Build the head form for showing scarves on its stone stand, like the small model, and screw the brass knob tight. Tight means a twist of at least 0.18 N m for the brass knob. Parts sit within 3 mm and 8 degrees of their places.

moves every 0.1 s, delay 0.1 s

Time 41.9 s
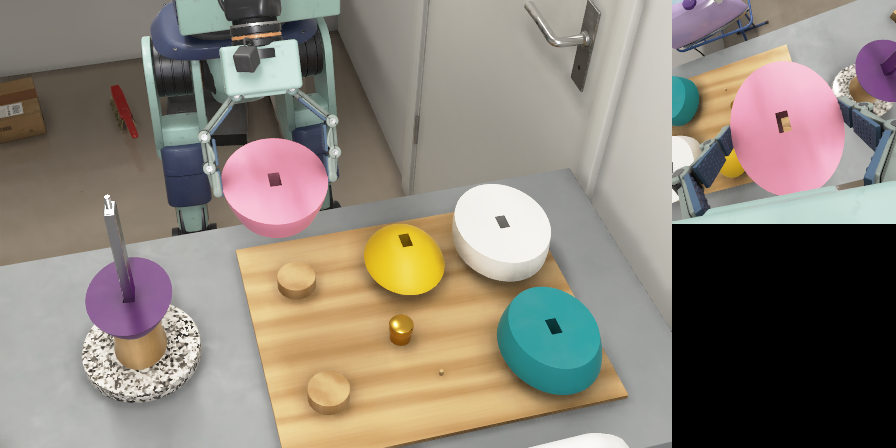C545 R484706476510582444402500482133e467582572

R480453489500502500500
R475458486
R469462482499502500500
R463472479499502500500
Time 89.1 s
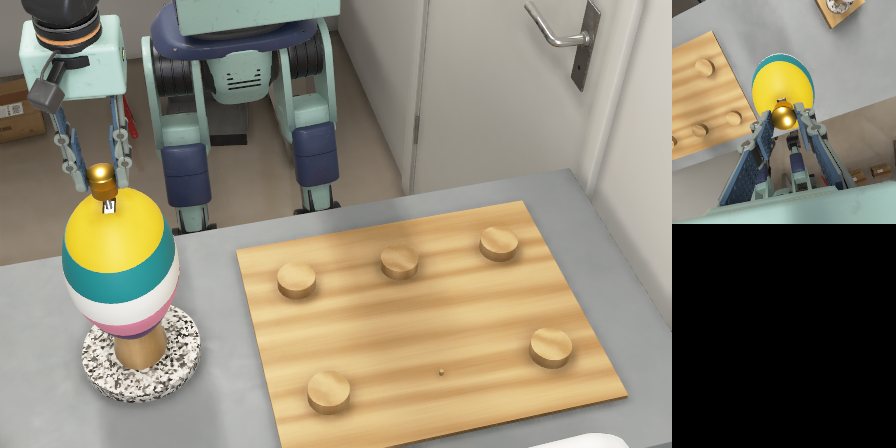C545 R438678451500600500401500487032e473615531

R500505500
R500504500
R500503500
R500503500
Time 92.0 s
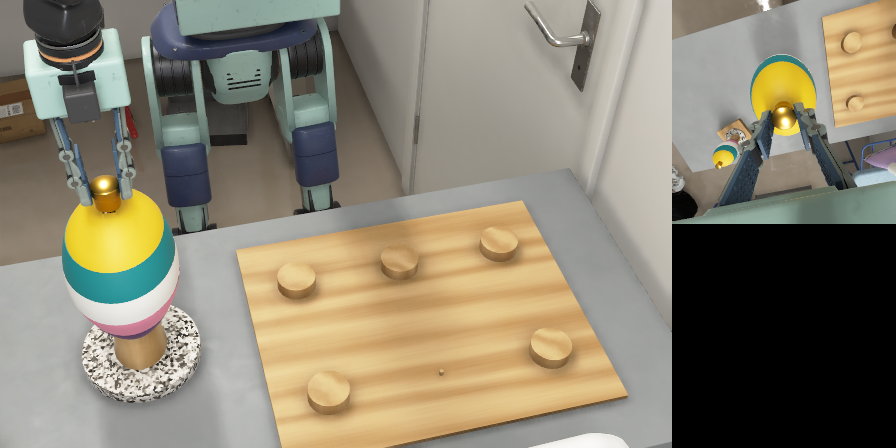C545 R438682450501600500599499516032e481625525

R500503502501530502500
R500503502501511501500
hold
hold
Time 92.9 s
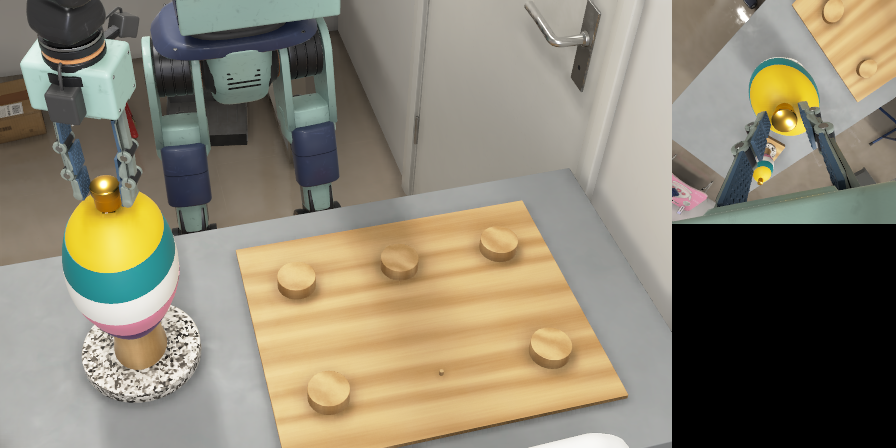C545 R438683451500600500598501479044e483627525

R500499499500467499500
R500499500501453499500e496496501
R500499500501449500500
R500500499500450500500
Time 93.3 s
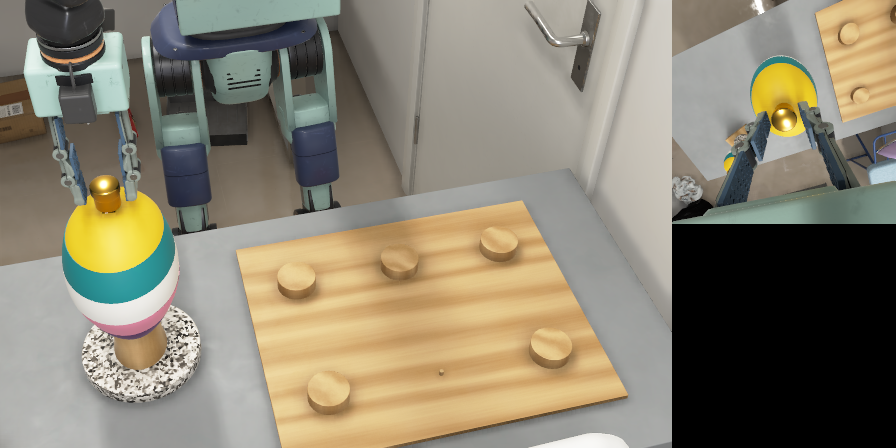C545 R438683451500600501598500522044e481626525

R500499499500448499500e497495503
R499499500500449499500
R500499500500449500500
R500499500500449500500
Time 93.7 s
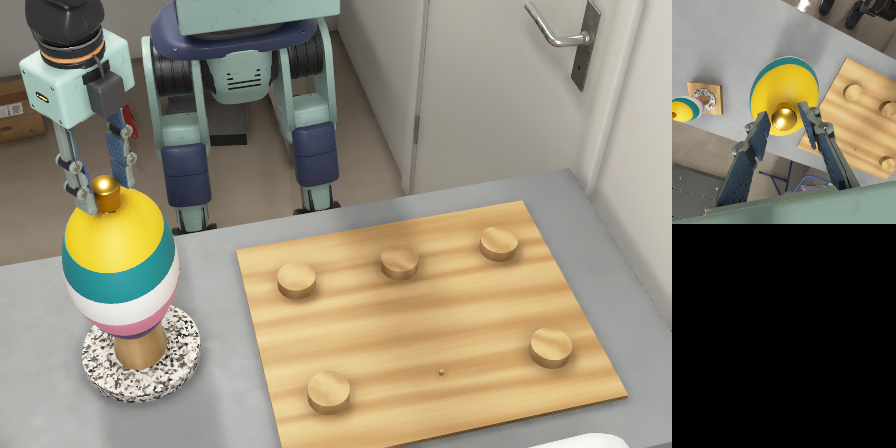C545 R438683450500600501555500584044e480623526

R500500500501449499500e496497502
R500500499501449499500
R500500500500448500500
R500499500500449500500
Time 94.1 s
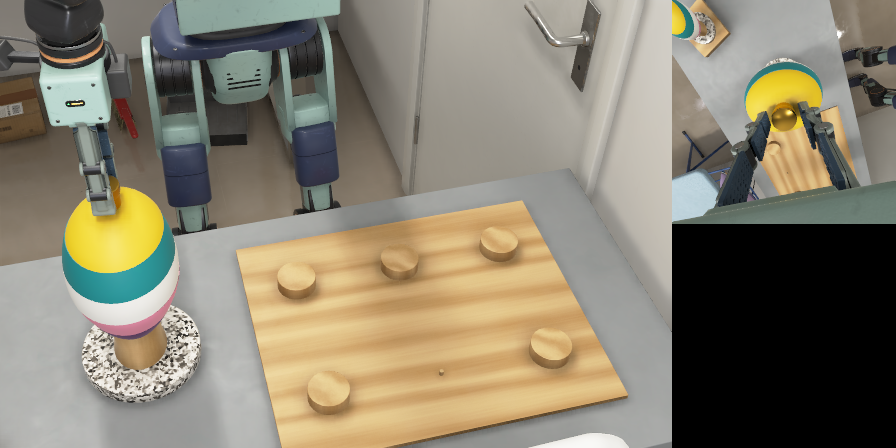C545 R438683450500600501479499598044e478621527

R500500501501448500500
R499500499501449500500e495496502
R500500500501450499500
R501500500500449499500
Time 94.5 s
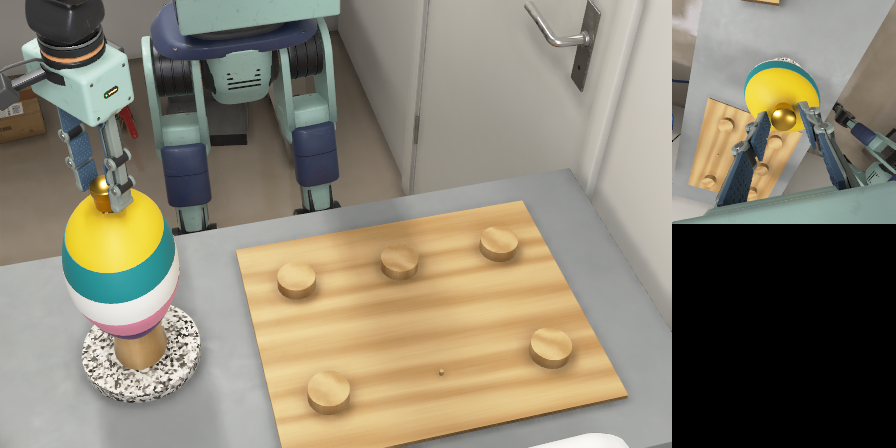C545 R437683450499600501416499555044e476618529

R500500500500448499500e496495503
R499500500500448500500
R500500500501449500500
R500499500501449500500
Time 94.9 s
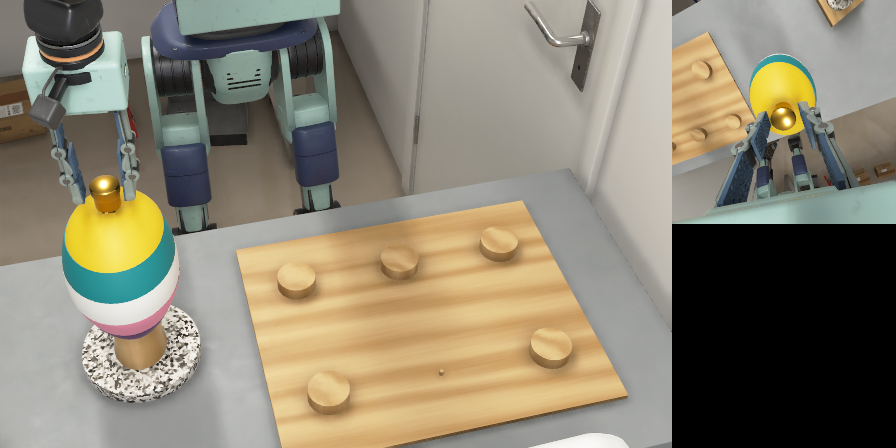C545 R438683450500600500402500480044e474615530

R500500500500449500500
R500500500500449499500e495496503
R500499500501449499500
R499500500501448500500
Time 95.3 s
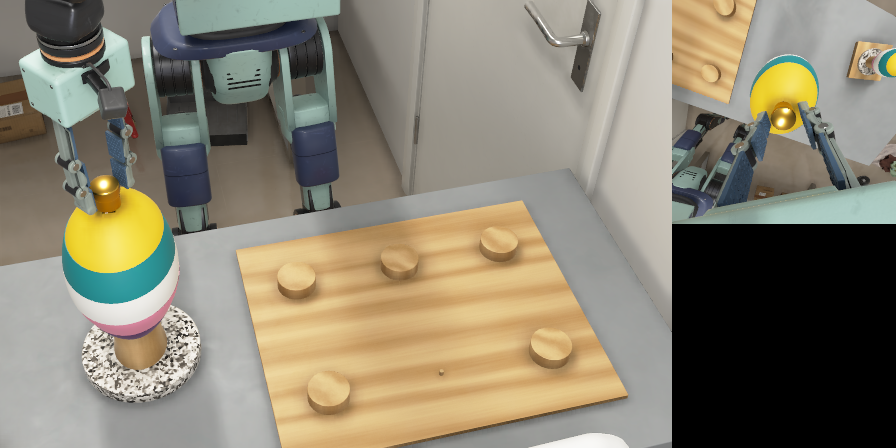C545 R438682451500600500444500417044e471613532

R500500500500449500500
R500500500500449499500
R500500500500448499500e495496502
R500500500500460500500
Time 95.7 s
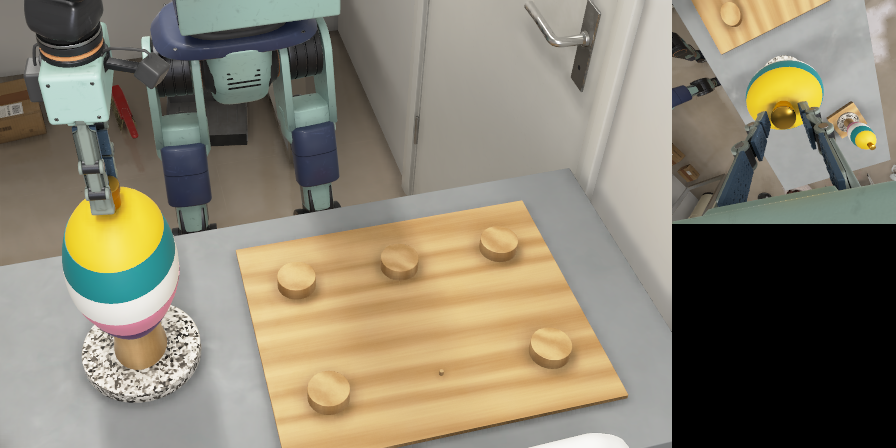C545 R438682451500600501519501402044e467611533

R501500500500482500500
R500500500500496500500
hold
R500500500500500500460
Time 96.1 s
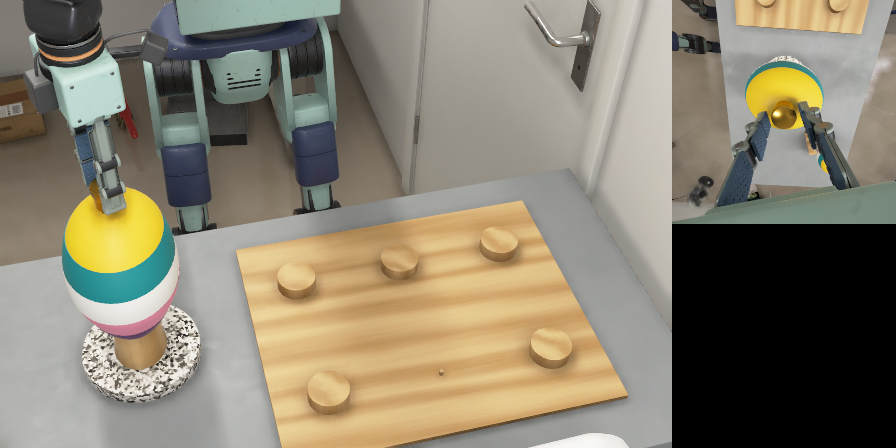C545 R438683450500600501553501415044e466610533

R501499500500500500460
R500500500500500500460
R500500500500500500466
hold
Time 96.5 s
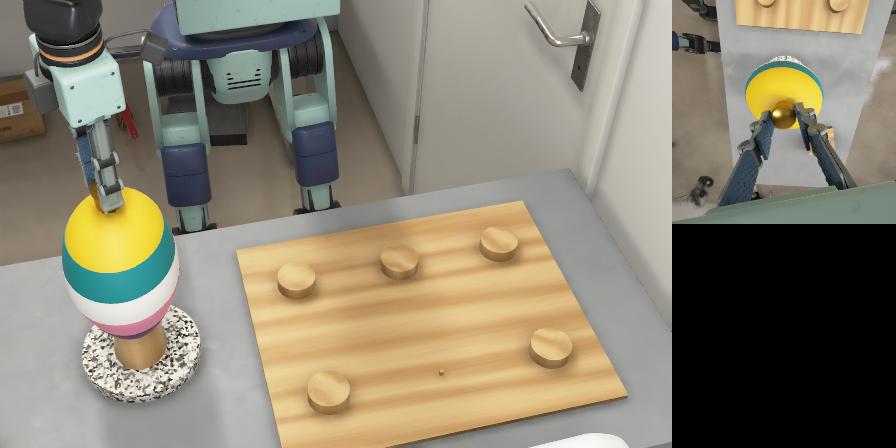C545 R438682450500600501553501415033e466610533

hold
R500500500500512500500
R500500500500533500500
R500500500500548500500
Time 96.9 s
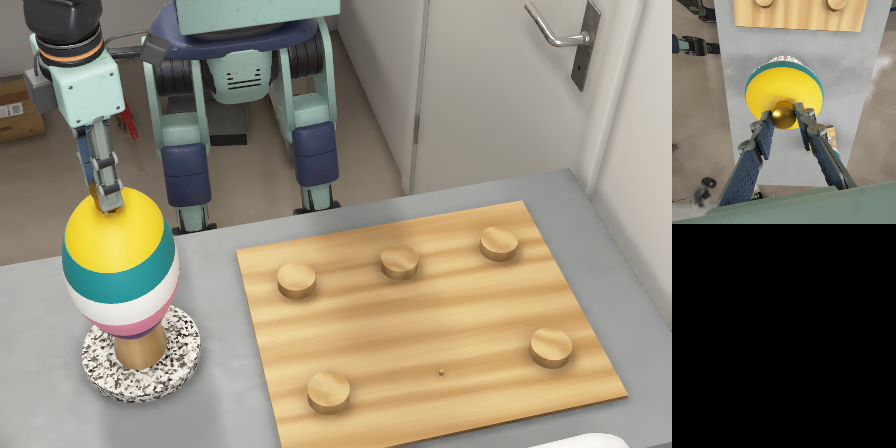C545 R438682450500600501547501412032e467611533

R500500500499552501500
R500500500499553501500e510505497
R500501499499553501500
R500501499499553501500
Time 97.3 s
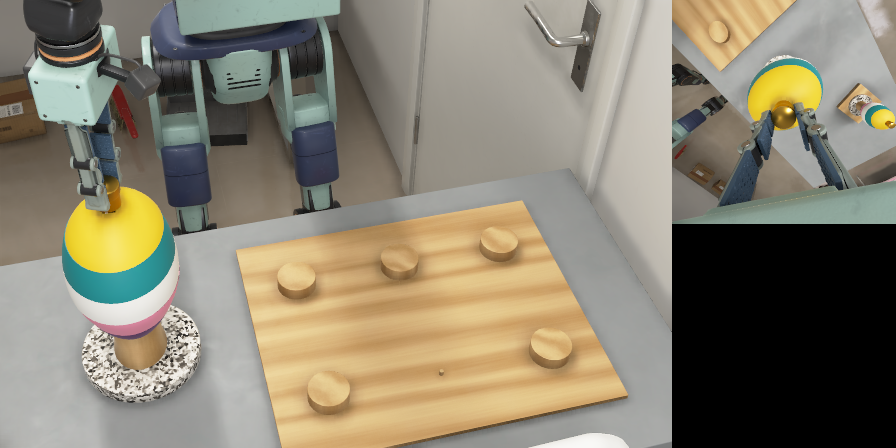C545 R437682451500600501474501403032e469612532

R500501499499552501500
R500501499499553501500
R500501499499553501500e511505497
R500501498499552502500
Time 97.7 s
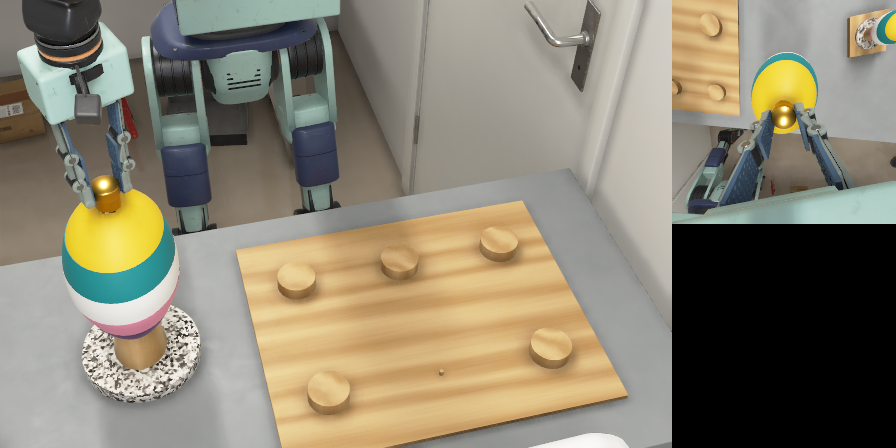C545 R438682451501600501412501452032e472614531

R500501498499552502500
R500501498499553502500
R499501498500553502500
R499501498500553502500e509509496
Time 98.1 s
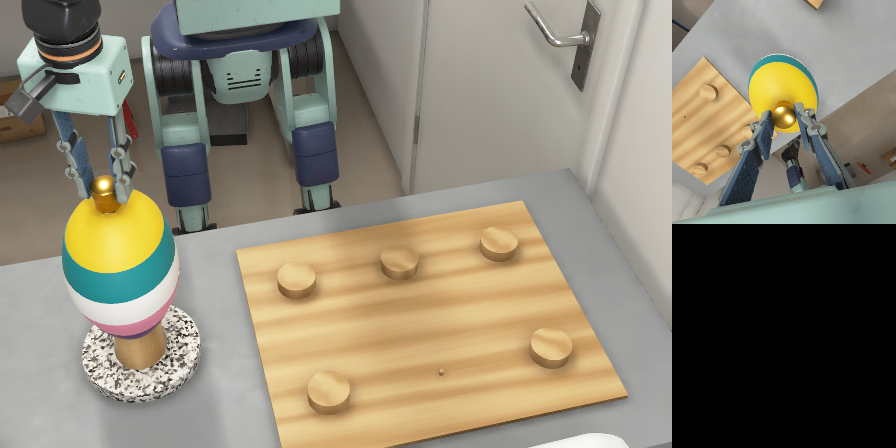C545 R438682451501600501404501529032e475616530

R499501499500552503500
R499501499501552503500
R499501499501553502500
R498501499501553501500
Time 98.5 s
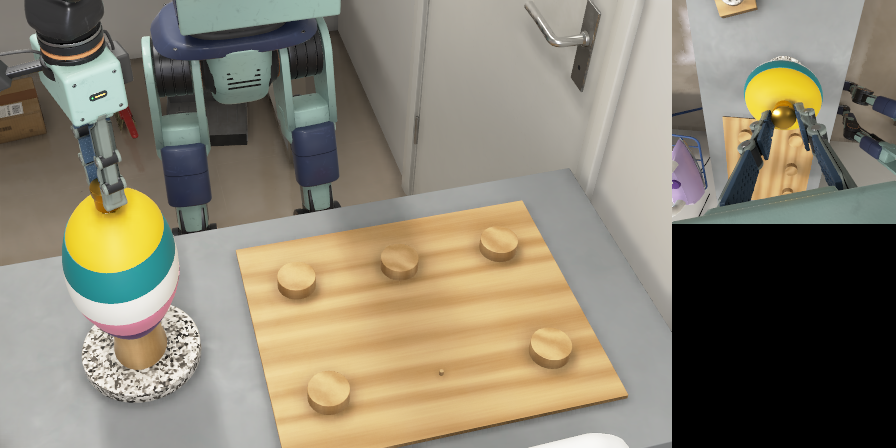C545 R438682451501600500454500589032e478619528

R498501499501553501500e504510496
R498501500501553501500
R498501500501552501500
R498501500501552501500e503509496
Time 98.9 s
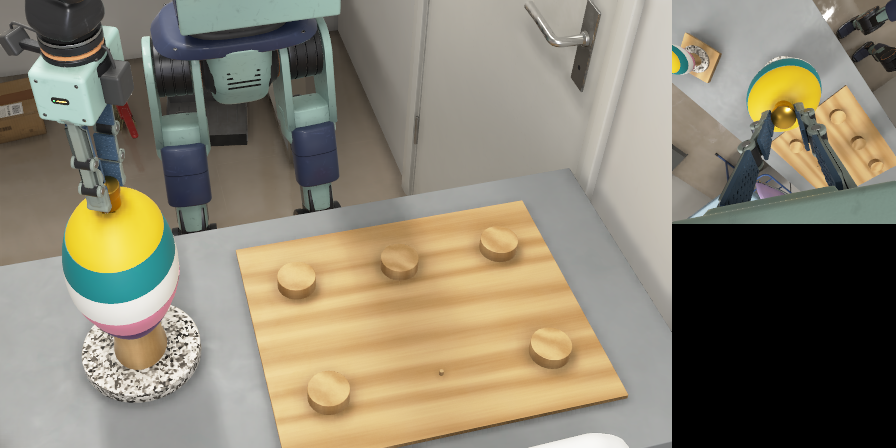C545 R438682450501600500532500595032e480622527

R499502501501552501500
R499502501501552501500
R499502501501553501500e503509497
R499502502500553501500
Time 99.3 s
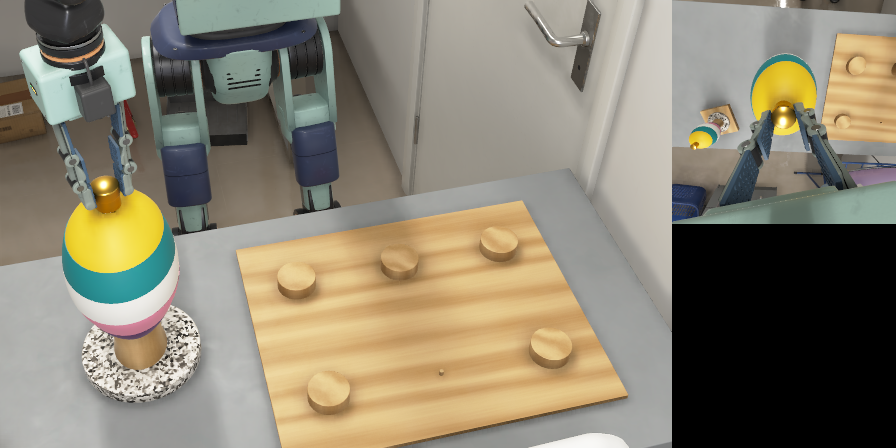C545 R438682450500600500590500544032e481625526

R499502502500553501500
R500502502501541501500
R500502502501520501500
hold
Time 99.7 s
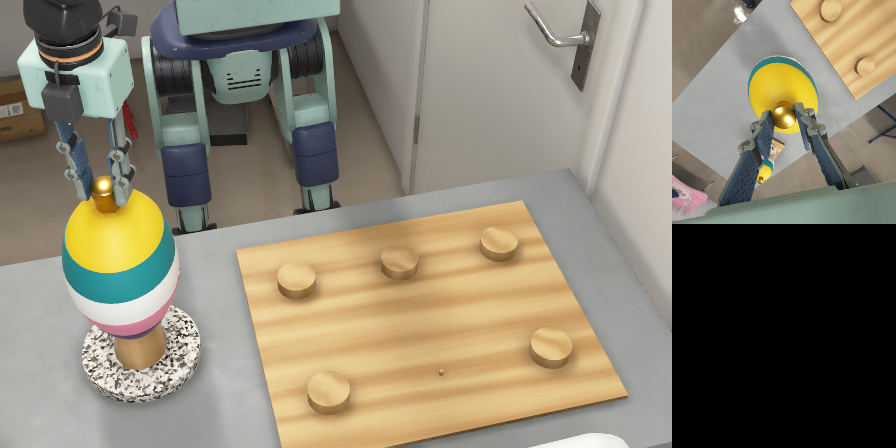C545 R437682450501600500596499473032e482627525

hold
R500502502501500501512
hold
hold
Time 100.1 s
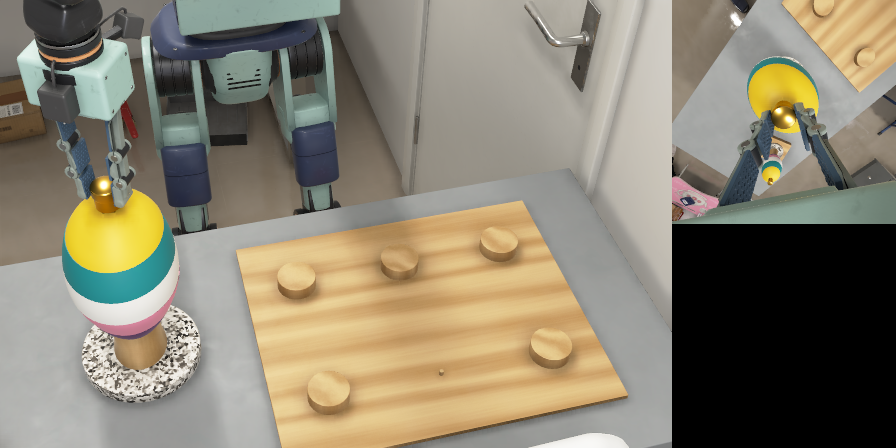C545 R437683450500600500595500468035e482627525

R500500500
R500500500500496500500e500503498
R500499500500477500500e500501499
R500499499501458500500
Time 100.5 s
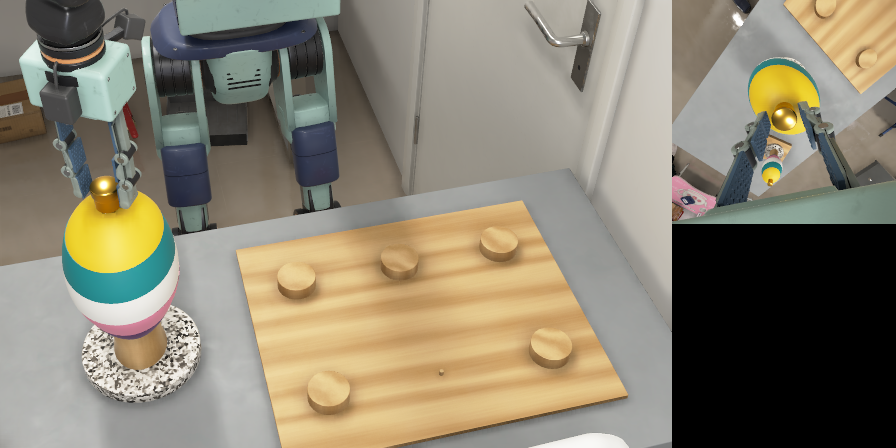C545 R438683451500600500595500470044e482628525

R500499500501449500500
R499500500500448499500
R500500500500447499500e498494502
R500499499500447499500
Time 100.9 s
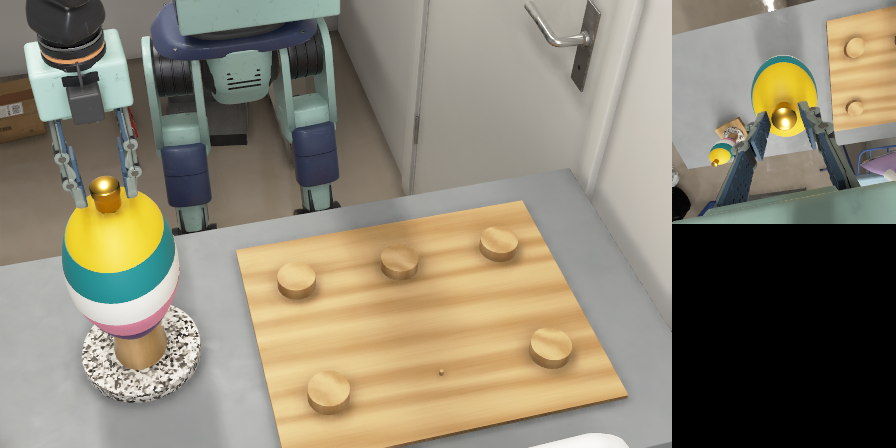C545 R438683450500600501592500539044e481625526

R500500500501447500500
R500500500500448500500
R500499500500448499500e497495502
R500499500501448499500
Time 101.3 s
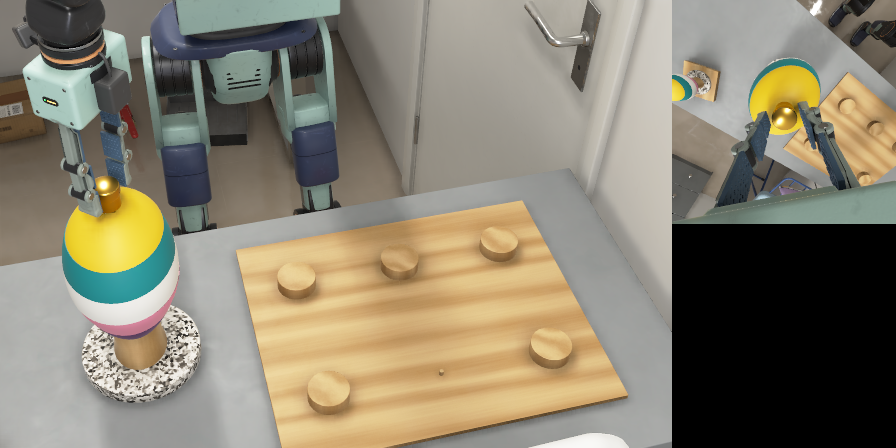C545 R438683450499600500535500594044e480622527

R499500499501448500500
R500500500500447500500
R500500500500448499500e497495503
R500500500501448499500
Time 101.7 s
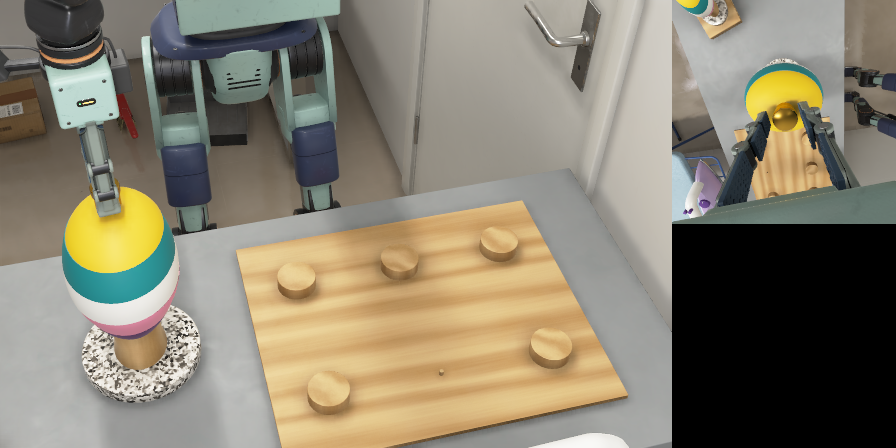C545 R437683450499600501457499590044e478619528

R500500500501448500500
R500499500500448500500
R500500500500447499500
R500500500500447499500e495496502
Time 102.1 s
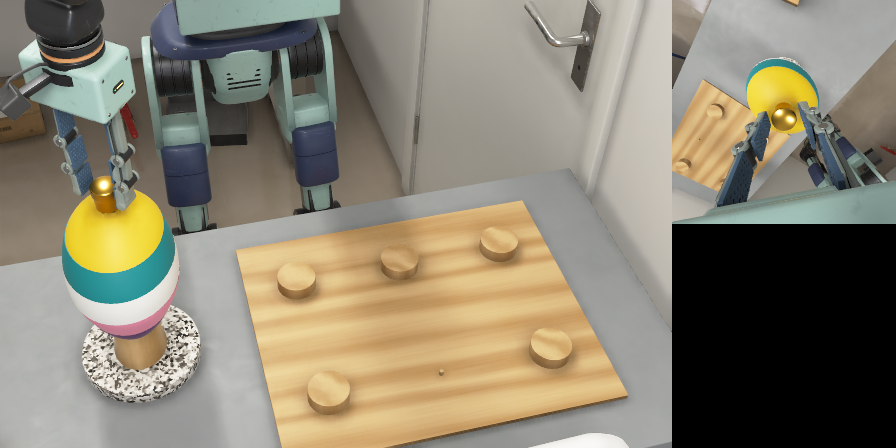C545 R438682450499600501406499533044e475617529

R499500500500447500500
R501500500501447500500
R500499500501448500500
R499500500500448499500
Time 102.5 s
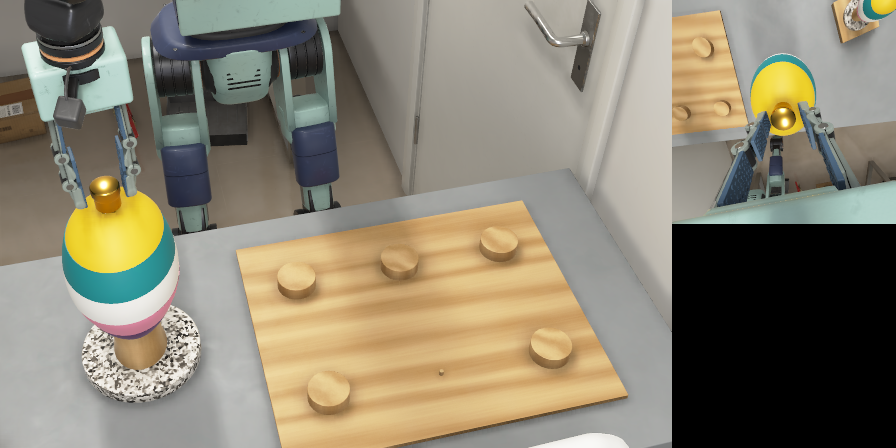C545 R438682450500600501411500455044e473615531

R500500500500448499500e495495502
R500500500500448500500
R500500500501448500500
R500500500501447500500
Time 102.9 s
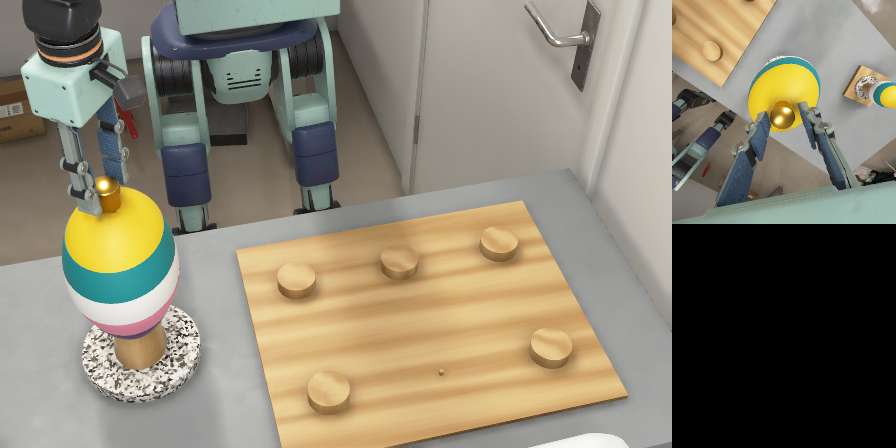C545 R437683450500600500470500405044e470612532

R499500500500448500500
R500500500500452499500e496497503
R500499500500470500500
R501500499500489500500
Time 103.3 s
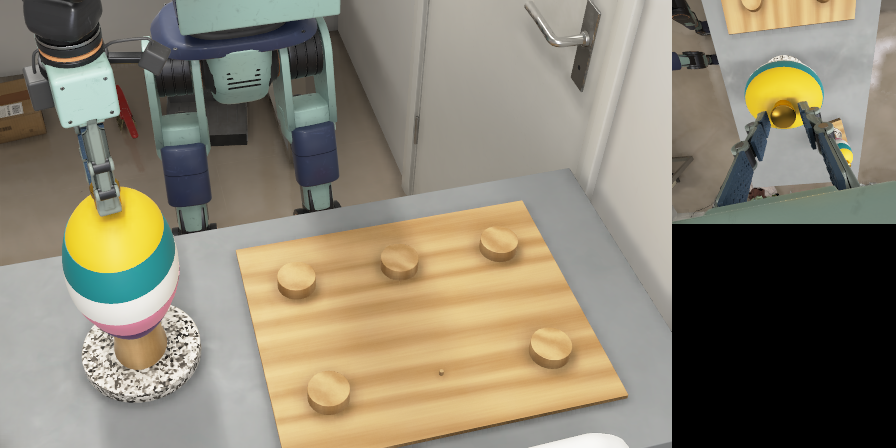C545 R437683450500600501545501411044e466611533

R501500500
R500500500500500500460
R500500500500500500460
R500500500500500500460
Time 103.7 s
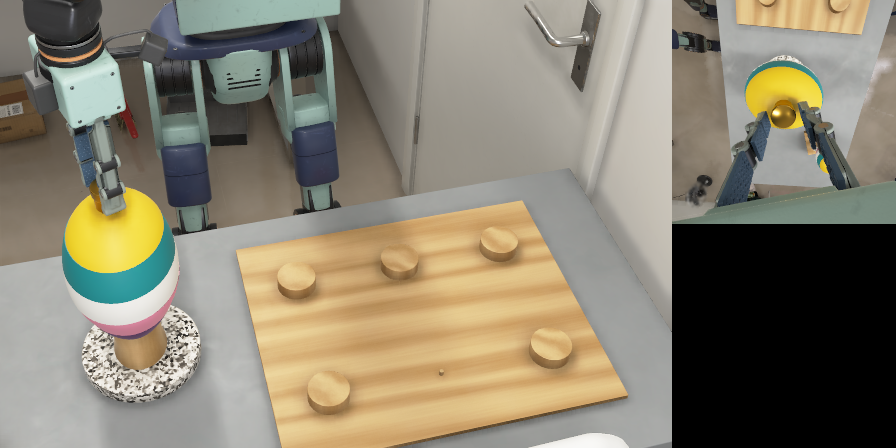C545 R437682450500600501554501416044e467611533

R500500500500500500464
hold
hold
R500500500500504500500
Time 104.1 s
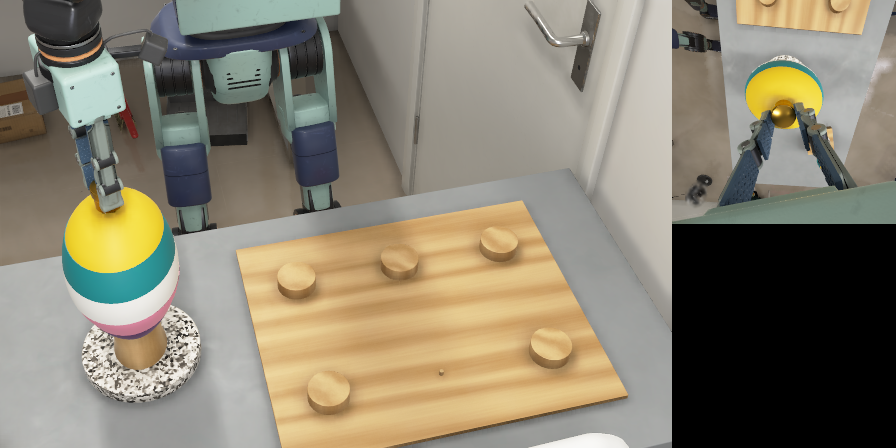C545 R437682450500600501554501416032e467611533

R500500500500522500500
R500501500500542500500
R501501500499551500500
R501501499499552501500
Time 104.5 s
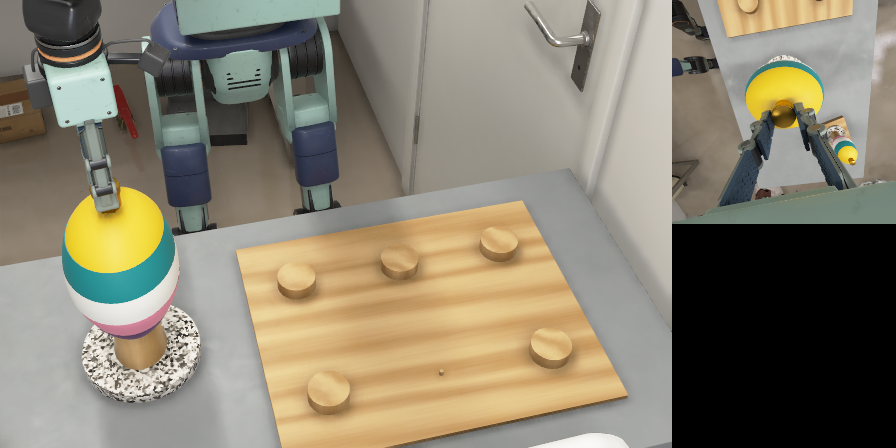C545 R437682450500600501524501403032e467611532

R501501499499552501500e510505497
R501501499499553500500
R501501498499553501500
R501501498499553501500
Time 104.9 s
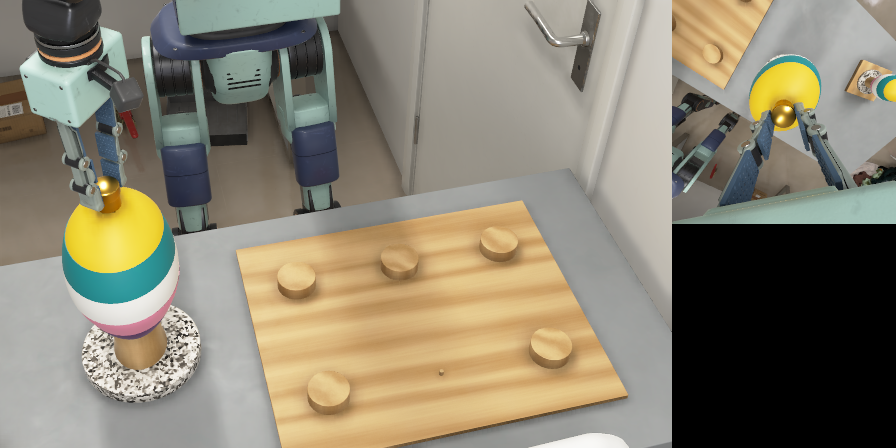C545 R437682451500600501447501415032e470613531

R501501497498552501500e510504498
R500501497498551501500
R500501497499553502500
R500501497499553502500
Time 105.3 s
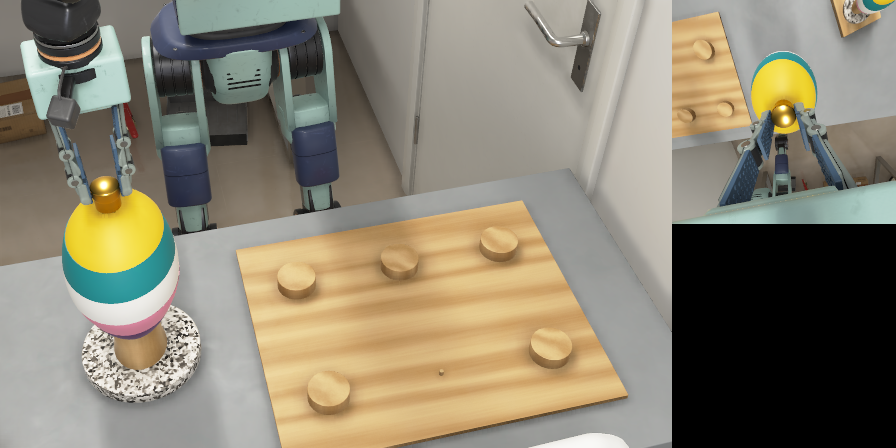C545 R438682451501600501402501478032e473616530

R499501497499553502500e510507497
R499501497499553503500
R499501497500552503500
R498501497500552502500
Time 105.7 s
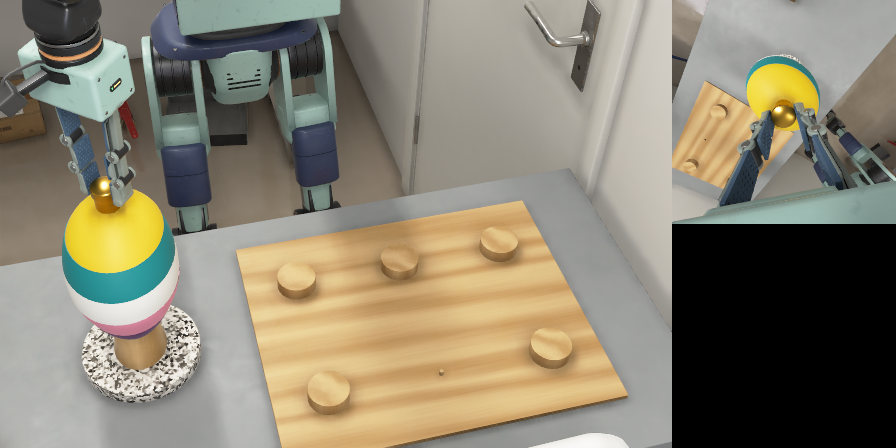C545 R438682451501600501417501555032e476618529

R498501498500553502500
R498501498500553502500e507509496
R498501498500554502500
R497501499500553502500
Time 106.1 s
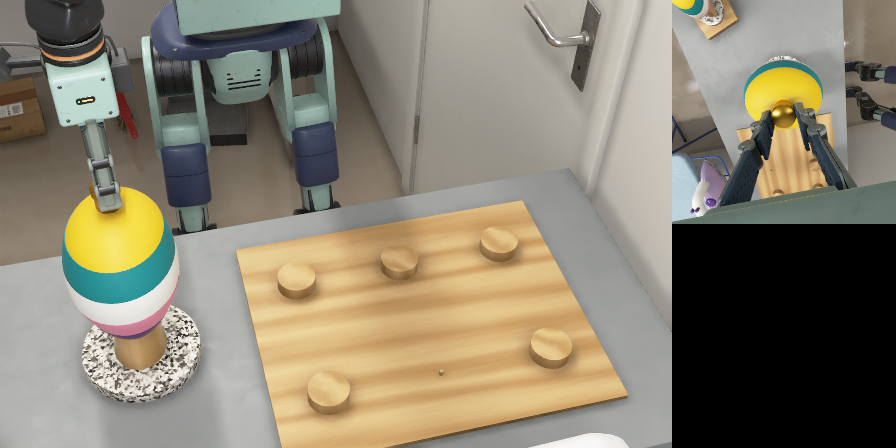C545 R438682451501600500481500598032e478620528

R497501499500553501500
R497502500500552501500e504509495
R497502500500553501500
R498502501500554501500
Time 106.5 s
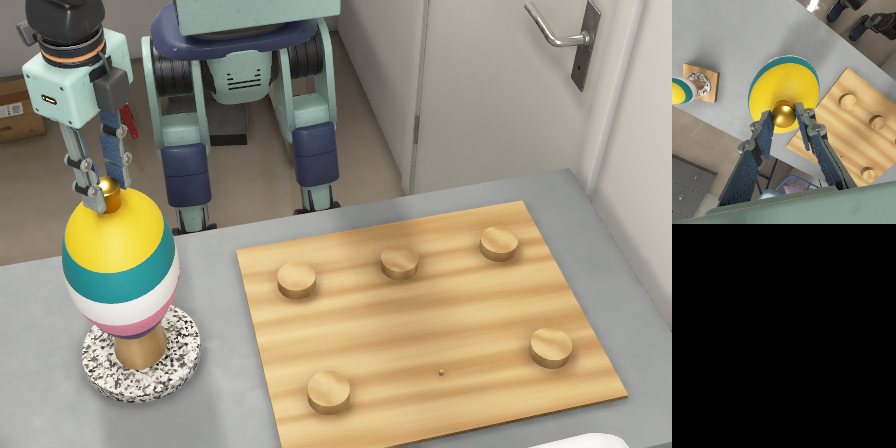C545 R438682450500600500556500583032e480623526

R498502501500553501500
R498502501500552501500e504508497
R499502502501553502500
R499502502501549502500
